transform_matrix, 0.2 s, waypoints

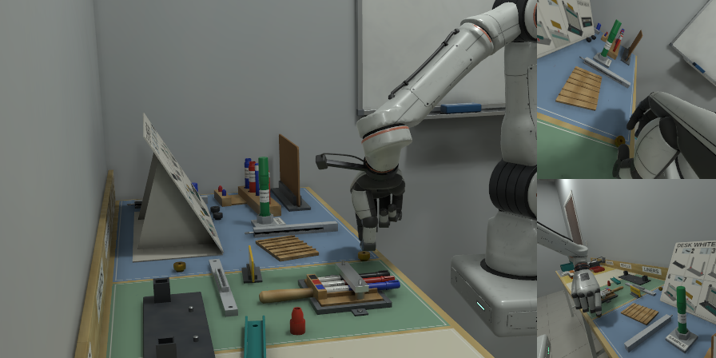R 410 52 27, 0 0 -100, -10 -99 0, 19, tips 24 38 155, 24 96 156, 9 62 106, -14 57 94, -30 55 84. Base. Camera 682 1458 483, -5 -98 -21, -100 6 -3
matrix: 0.994 -0.105 0.002 0.410 -0.105 -0.994 -0.002 0.052 0.003 0.002 -1.000 0.027; gripper: 0.019; thumb: 0.024 0.038 0.155; index: 0.024 0.096 0.156; middle: 0.009 0.062 0.106; ring: -0.014 0.057 0.094; little: -0.030 0.055 0.084
base: 0.000 0.000 0.000

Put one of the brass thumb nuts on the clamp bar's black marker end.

matrix: 0.994 -0.105 0.002 0.411 -0.105 -0.994 -0.002 0.052 0.003 0.002 -1.000 0.025; middle: 0.009 0.061 0.105
